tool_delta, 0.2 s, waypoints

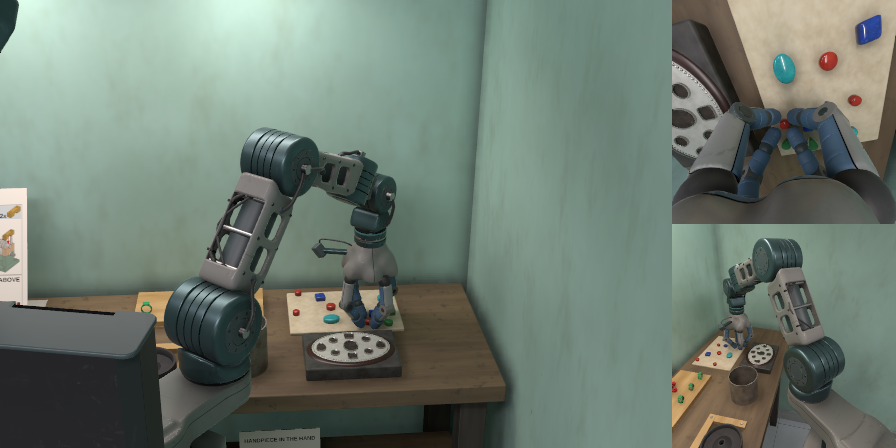R 69 925 1598, 0 100 0, 80 0 60, 18, tips 0 -19 158, 19 0 157, 0 19 158, -19 0 157. Base. Camera 951, 0 42 91, 100 -1 0

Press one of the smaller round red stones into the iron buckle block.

R500500498500500500488t500507500i493500500m500493500r507500500 B501500500
